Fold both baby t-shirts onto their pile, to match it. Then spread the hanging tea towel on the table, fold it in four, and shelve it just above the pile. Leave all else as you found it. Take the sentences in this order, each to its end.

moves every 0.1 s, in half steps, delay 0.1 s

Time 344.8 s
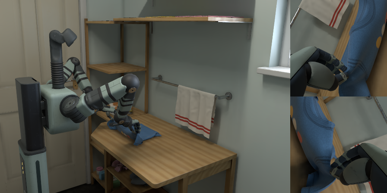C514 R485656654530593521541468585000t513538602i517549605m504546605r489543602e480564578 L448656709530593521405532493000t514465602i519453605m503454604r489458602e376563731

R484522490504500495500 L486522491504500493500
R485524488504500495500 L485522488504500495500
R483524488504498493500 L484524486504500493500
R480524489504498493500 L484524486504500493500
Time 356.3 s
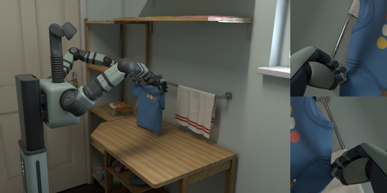C514 R528597683539588527538458582000t513538602i517549605m504546605r489543602e474547585 L490597737539588527409541495000t512465603i516453606m503455605r489460602e380546724

R523488514 L521486513
R521488513 L521488513
R519490513 L519490513
R518492510 L517492512
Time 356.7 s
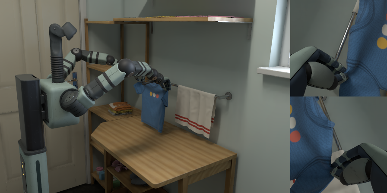C514 R533595686538588526538459583000t513538602i517549605m504546605r489543602e475548590 L495595741539588527409541495000t512465603i516453606m503455605r489460602e384547722

R518494510 L517492512
R518494510 L518496510
R516496510 L515496512
R512496508 L512496508
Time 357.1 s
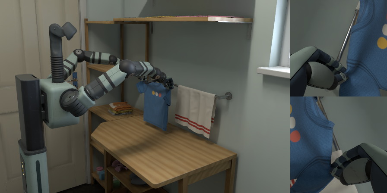C514 R538594689538588526538459583000t513538602i517549605m504546605r489543602e475550594 L500593744539588527409541495000t512465603i516453606m503455605r489460602e388549721

R505498504 L505498504
R500498500 L500498500
hold
hold
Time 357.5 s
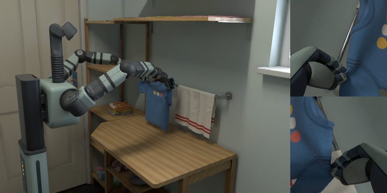C514 R539593690538588526538459583000t513538602i517549605m504546605r489543602e475551596 L501593745539588527409541495000t512465603i516453606m503455605r489460602e390549721

hold
hold
R500498500 L497498501
hold
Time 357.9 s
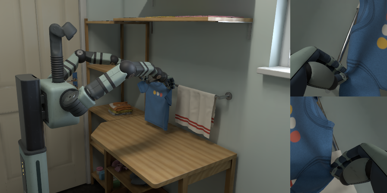C514 R539593690539588526538459583000t513538602i517549605m504546605r489543602e475551596 L501593745539588527409541495000t512465603i516453606m503455605r489460602e390549721

L498498499
R499498497 L498498499
hold
hold
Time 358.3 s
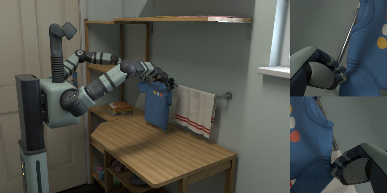C514 R539593690539588527538459583000t513538602i517549605m504546605r489543602e475551596 L502593745539588527409541495000t512465603i516453606m503455605r489460602e390550721

hold
hold
hold
hold
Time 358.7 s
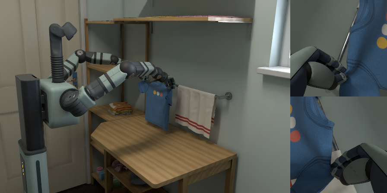C514 R539593690539588526538459583000t513538602i517549605m504546605r489543602e475551596 L502593745539588527409541495000t512465603i516453606m503455605r489460602e390550721

R498498499498496499500 L501498498502504501500
R499498502496492499500 L503498499503508503500
R501500504494490498500 L504500501502510505500
R502500505494488498500 L506502502504512506500
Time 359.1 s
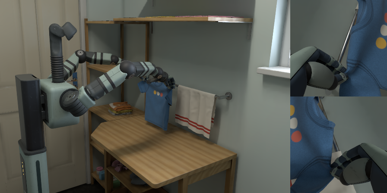C514 R540593691538589526535460585000t513538602i517549605m504546605r489543602e475551597 L502593745538588527408540499000t512465603i516453606m503455605r489460602e391550721

R504500508492486497500 L508502503504514506500
R504500506492484499500 L508500501504516508500
R504500506492484499500 L508500501504516508500
R504500508492484497500 L508500501504516508500
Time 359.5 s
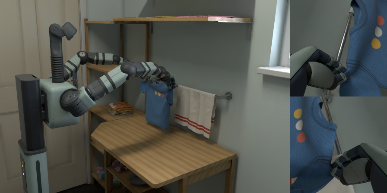C514 R541594692536590525525465590000t513538602i517549605m504546605r489543602e476553600 L504594746537590525407535510000t513465603i516453606m503455605r489460602e394552720

R504500508492484497500 L508500501504516506500
R502500507492484497500 L508500501504516506500
R502500507492486497500 L506502500504514506500
R501500504494486500500 L504500501504514506500
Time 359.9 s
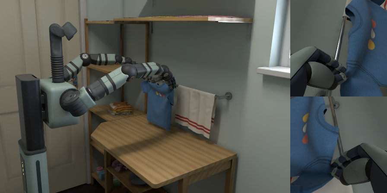C514 R542594694535590524514470594000t513538602i517549605m504546605r489543602e476556604 L507594746535591524407530522000t513465603i516453606m503455605r489460602e398555719

R499498504494488500500 L504500499502512505500
R499500502494492498500 L503498499502510505500
R497498501
R496498499500498500500
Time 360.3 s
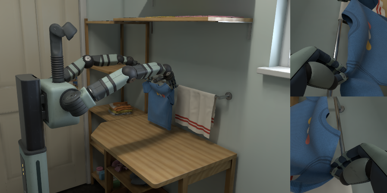C514 R543595695534591522506474596000t513538602i517549605m504546605r489543602e476559609 L508595747533591523408526530000t513465603i516453606m503455605r489460602e403558717

hold
hold
hold
hold
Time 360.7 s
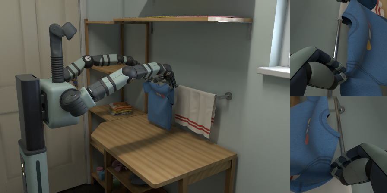C514 R543594695534591523506474596000t513538602i517549605m504546605r489543602e476559609 L508594747533591523408526530000t513465603i516453606m503455605r489460602e403558717

hold
hold
hold
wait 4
R491508489500502500500 L489508494499498497500
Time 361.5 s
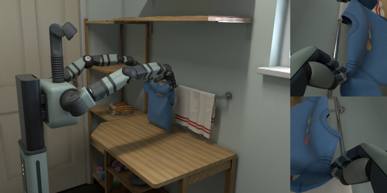C514 R543594695534591523506474596000t513538602i517549605m504546605r489543602e476559609 L508594747533591523408526530000t513465603i516453606m503455605r489460602e403558717

R484518480502506501500 L478516490499494497500
R477522475504508501500 L469520485499492497500
R473524474503508503500 L465524484497492497500
R470530471503508503500 L462530481496492499500e464498524
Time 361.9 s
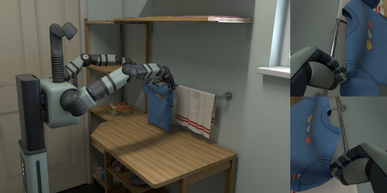C514 R540598693534591523509472596000t513538602i517549605m504546605r489543602e476556603 L505597745534591523408528526000t513465603i516453606m503455605r489460602e398555719

R466534469503508503500e509494455 L461532478496492499500
R459536467502506501500e508496452 L456534474498494499500
R455536464502506501500 L451536470498494499500
R452540462503508503500 L447540469496492499500
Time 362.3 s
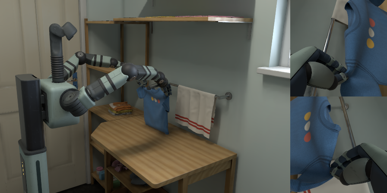C514 R533605687534591523515471594000t513538602i517549605m504546605r489543602e478553593 L497604741534591523407529521000t513465603i516453606m503455605r489460602e388553724

R450540462503508503500 L448542467497492497500
R447544463501506503500 L448546467499492497500
R449546464502506501500 L447546465498494499500
R449548464502504501500 L447546465
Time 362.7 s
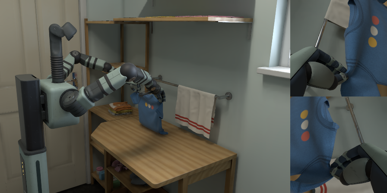C514 R523613679534591523521469593000t513538602i517549605m504546605r489543602e478552583 L486614734534591523406531515000t513465603i516453606m503455605r489460602e380552728

R449548464 L448548465498498499500
R449548464499502502500 L448550465
R448548465 L448548465498498499500
R450546466500502500500 L450546468
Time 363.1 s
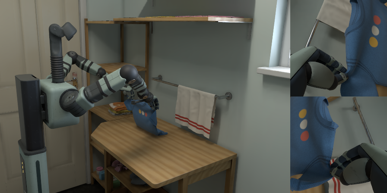C514 R513624672534591523523468592000t513538602i517549605m504546605r489543602e478553577 L475624727534591523406532512000t513465603i516453606m503455605r489460602e374554731

R450546466502502501500e512524479 L452546467500498500500
R454544467e513526481 L456544468500498500500
R456542468500500500500e511524487 L457544471e490528518
R459540471e510524491 L459540471
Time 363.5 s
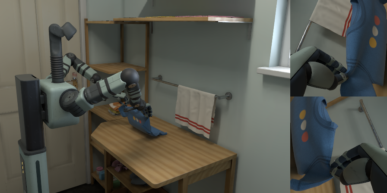C514 R503634665534591523525468591000t513538602i517549605m504546605r489543602e480557572 L465634720534591523406532511000t513465603i516453606m503455605r489460602e371557734

R460538474 L460538474501500498500
R462536476501500498500 L464536477
R465534478 L465534478
R469530479 L469530479
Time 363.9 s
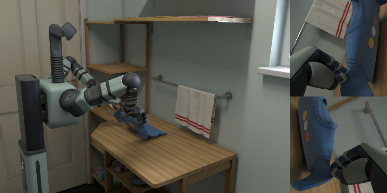C514 R495642660534591523524467591000t513538602i517549605m504546605r489543602e482562570 L457642715535591523406533510000t513465603i516453606m503455605r489460602e368563737

R473526480 L473526480
R476524483 L476524483
R478520484 L479520487
R486512491 L486510491
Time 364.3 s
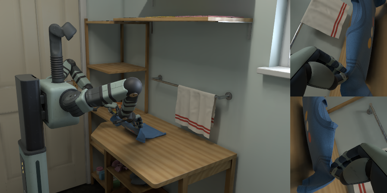C514 R489649656535591523525467591000t513538602i517549605m504546605r489543602e484567568 L452649711535591524406533510000t513465603i516453606m503455605r489460602e367568739

L495502496501500498500
L498500499
hold
hold
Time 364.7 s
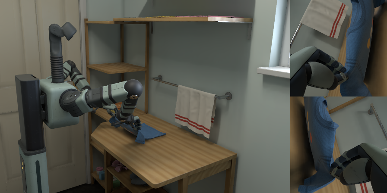C514 R488650655535591524525467591000t513538602i517549605m504546605r489543602e484569568 L450650710535591524406534510000t513465603i516453606m503455605r489460602e367570740

R499498497
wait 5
R493504496 L493504496
R488508492 L488508492
R486512491501500498500 L484512490
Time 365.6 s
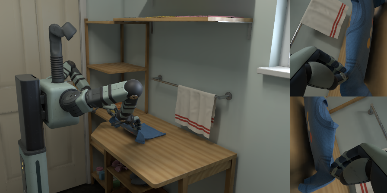C514 R487651655535591524525467591000t513538602i517549605m504546605r489543602e485569567 L450650710535591524406534510000t513465603i516453606m503455605r489460602e367571740

R486514491 L485514488
R482516492 L485516488
R482516492 L485516488502502501500
R481516494 L483516488
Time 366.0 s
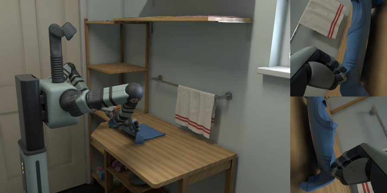C514 R485653653535590524524467591000t513538602i517549605m504546605r489543602e486573567 L447653708535591524406534510000t513465603i516453606m503455605r489460602e366575741

R481516494 L483516488500500500500
R479516495 L486516487
R480516497501502503500 L488518485498498499500
R479518499 L491518484498498499500
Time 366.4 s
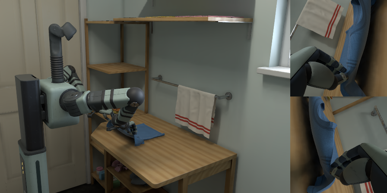C514 R481657652536590524525467591000t513538602i517549605m504546605r489543602e487579567 L444657706535591524406533511000t513465603i516453606m503455605r489460602e366580742

R476518502499502502500 L491518484497496501500
R476518502499502502500 L491518482
R478518503 L491518484498498499500
R478518503501502503500 L491518484498498499500
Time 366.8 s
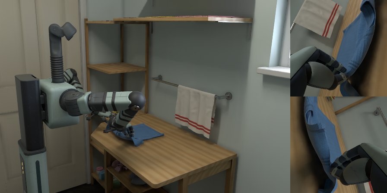C514 R476661652534591523527467591000t513538602i517549605m504546605r489543602e488584570 L442661702534591523406533508000t513465603i516453606m503455605r489460602e368586743

R478518503501504503500 L493518485497496501500
R480520502499504504500 L493518485497496501500
R480520502 L492518487497498501500
R483516500499502502500 L491518489497498501500
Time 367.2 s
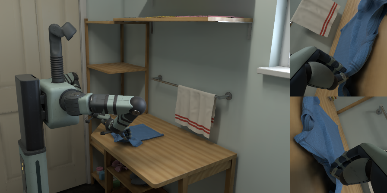C514 R472666653532592522530468590000t513538602i517549605m504546605r489543602e489591574 L441665699533592522405532505000t512465603i516453606m503455605r489460602e370592743

R485514499499504502500 L493514489497498501500
R491512495499502502500 L492512493497498501500
R497512490499500502500 L491512497499498502500
R499510485499500502500 L490510499499500502500
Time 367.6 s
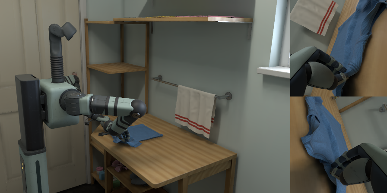C514 R470669653531593521532469590000t513538602i517549605m504546605r489543602e489596577 L440669698531593521405531503000t512465603i516453606m503455605r489460602e372597742

R501506485499500502500e500506481 L492506499
R501504485499500502500 L490502503499500502500
R501502485 L489502502
R501500485 L490500503
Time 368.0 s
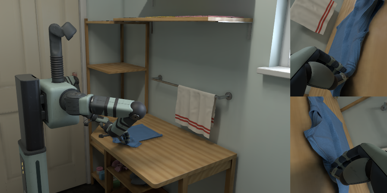C514 R470671651530593520532470590000t513539602i517549605m504546605r489543602e489597573 L438671698530593521405530503000t512465603i516453606m503455605r489460602e371597742

R503500486 L490500503
R503500486 L492500504
R502500488 L492500504
R502500488 L492500504
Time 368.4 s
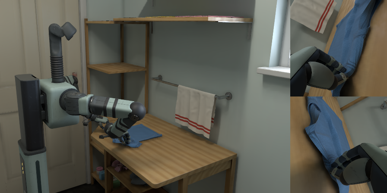C514 R471671648530593520532470590000t513538602i517549605m504546605r489543602e488597570 L437671699529593521404529503000t512465603i516453606m503455605r489460602e369597743

R504500489 L492498504
R503500491 L492500504
R503500491 L494500504
hold
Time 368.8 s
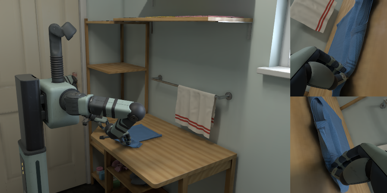C514 R472671646530593520532470590000t513538602i517549605m504546605r489543602e488597568 L435671700530593520405530503000t512465603i516453606m503455605r489460602e367597743

hold
hold
hold
hold
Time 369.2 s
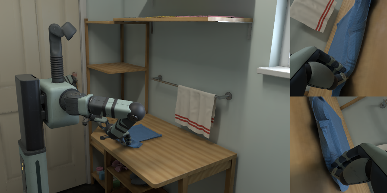C514 R473671646530593520532470590000t513538602i517549605m504546605r489543602e488596567 L435671701529593521404529503000t512465603i516453606m503455605r489460602e366596743

hold
hold
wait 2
L496498499491502501500
L496498501484504503500t502486494i501512495m501504498r500498500
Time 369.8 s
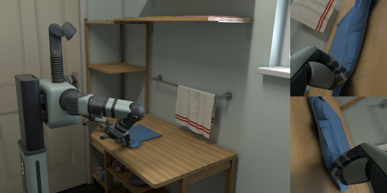C514 R473671646530593520532470590000t513538602i517549605m504546605r489543602e488596567 L435671700529593520404529503000t512465603i516453606m503455605r489460602e366596743

L493498502481506506500t501497499i501504498m501499500r500493500
L492498499481506506500t500502501i501500499m501498500r500492500
L491498501481504506500t499508501i500495499m500494500r500493500
L491498501483504507500t499506501i500498500m500497500r500496500e483474500
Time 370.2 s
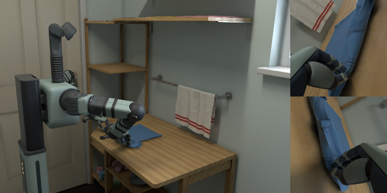C514 R473671646530593520532470590000t513538602i517549605m504546605r489543602e488596567 L434671700527596506404527503002t513467604i517453605m504453605r489454602e363588744

L490498499490504509500t499507501i500495500m500495500r500494500
L488496498497502509500t500502500i500498500m500498500r500496500
L489496496499500508500t500504500i500495500m500495500r500494500
L486498497501500509500t500501500i500499500m500499500r500498500
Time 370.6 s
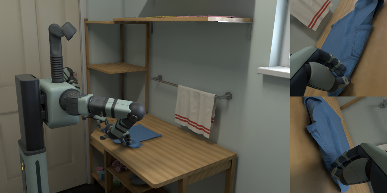C514 R473671646530593520532470590000t513538602i517549605m504546605r489543602e488596567 L432670700521598499402521503012t512473605i517448605m503448605r489448602e361583743

L488498498501500509500t500504500i500496500m500496500r500496500
L492494497501500509500t500502500i500499500m500499500r500498500
L497488497499498508500t500505500i500495500m500495500r500495500
L501482496499494508500t500502500i500499500m500499500r500499500
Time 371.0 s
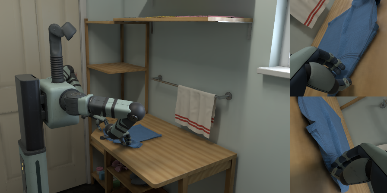C514 R473671646530593520532470590000t513538602i517549605m504546605r489543602e488596567 L430670700514599499401514503019t512476604i517445605m503445605r489444602e363579743

L504472495500494506500t501504500i500496500m500496500r500496500
L508466496502494507500t501501500i500499500m500499500r500499500
L508468494502494507500t500505500i500495500m500495500r500495500
L511474493500492506500t500501500i500499500m500499500r500499500
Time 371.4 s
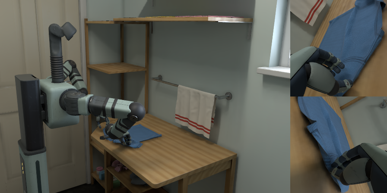C514 R473671646530593520532470590000t513538602i517549605m504546605r489543602e488596567 L431664699509600500400509499025t513479604i517442605m503442605r489441602e368569740

L511484491501492504500t500504500i500496500m500496500r500496500
L514492490501492504500t500501500i500499500m500499500r500499500
L518494489499490504500t500505500i500495500m500496500r500496500
L521496488499490504500t500502500i500499500m500499500r500499500
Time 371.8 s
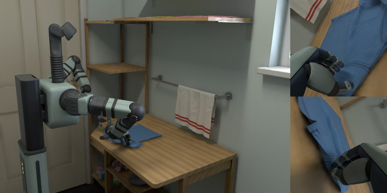C514 R473671646530593520532470590000t513538602i517549605m504546605r489543602e488596567 L434661697506600500400506493031t512482604i517439605m503438605r489438602e377561734

L524496485501490504500t500505500i500496500m500496500r500496500
L527496482501490504500t500501500i500499500m500499500r500499500
L532496479499490502500t500504500i500496500m500496500r500496500e557486458
L535496478499490502500t500501500i500499500m500499500r500499500e552490459
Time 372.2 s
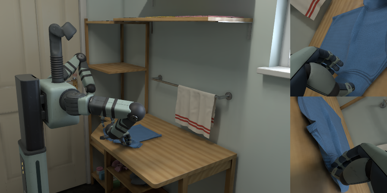C514 R473671645530593520532470590000t513539602i517549605m504546605r489543602e488596567 L440660694502600500401502485038t512486604i517435605m503435605r489435602e389556726

L535498478501492504500t500503500i500497500m500497500r500496500
L535498478501492504500m500498500
L522498484r500498500
L506498494500498500500
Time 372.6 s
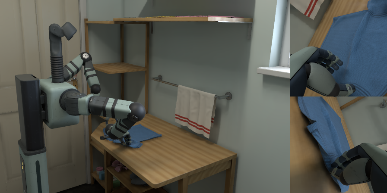C514 R473671645530593520532470590000t513539602i517549605m504546605r489543602e488596567 L447660690500600500402500480043t512488604i517433605m503433605r489432602e400553716

hold
R496498501
hold
L498500499
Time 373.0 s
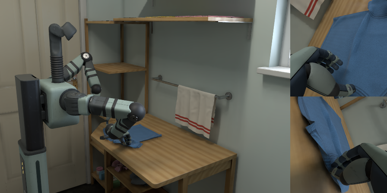C514 R473671645530593520532470590000t513539602i517549605m504546605r489543602e488596567 L448660689500600500402500479044t512489604i518432605m503432605r489431602e401553715

hold
L497500501
L497500501
hold
hold
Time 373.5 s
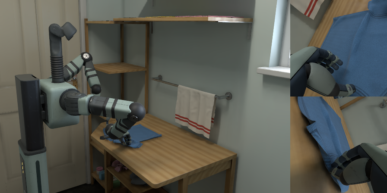C514 R473671645530593520532470590000t513539602i517549605m504546605r489543602e488596567 L448660689500600500402500479044t512489604i518432605m503432605r489431602e401553715

L517500500500504500500r500501500
L539500498500510500500t500499500i500501500m500501500r500502500
L553500499500514500500t501495500i500503500
L559500499500516500500t500498500i500501500
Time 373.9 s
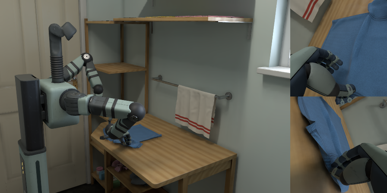C514 R473671645530593520532470590000t513539602i517549605m504546605r489543602e488596567 L453661689500600500401500484044t512489604i517432605m503432605r489432602e402554715

L564500499500518500500t500497500i500502500m500501500r500502500
L565502497501520498500t500492499i500505500m500503500r500503500
L565502495499522497500t500499500i500502500
L566504493498522499500t500495500i500503500r500502500
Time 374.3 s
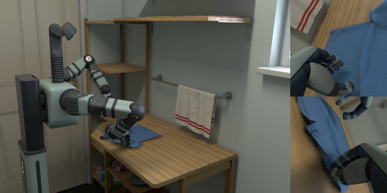C514 R473671645530593520532470590000t513539602i517549605m504546605r489543602e488596567 L467661689500600500400500497035t513483604i517436605m503434605r489435602e405557714

L566506493500520500500t500502500i500501500m500502500
L565508490501518498500t500501500r500502500
L563510488501516498500t500501500m500502500
L559512488500514500500i500501500
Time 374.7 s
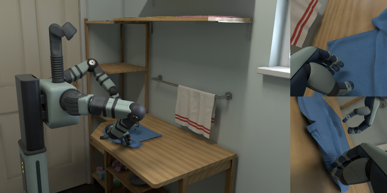C514 R473671645530593520532470590000t513539602i517549605m504546605r489543602e488596567 L482663687500600500401500512033t512483604i517438605m503437605r489437602e411563712

L548514489498514499500t500498500r500501500
L537516491498514499500t501492499i500505500m500502500r500501500
L520516496501510498500t500499500i500501500m500501500
L509516499501506498500t500501500m500501500
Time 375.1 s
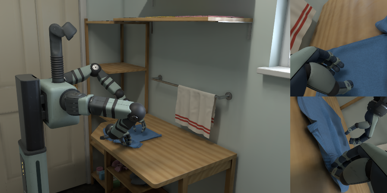C514 R473671645530593520532470590000t513539602i517549605m504546605r489543602e488596567 L492666685500600499402500522028t513479604i517440605m503439605r489438602e417570708

L502516501
L500518500
L498516499
L498512499
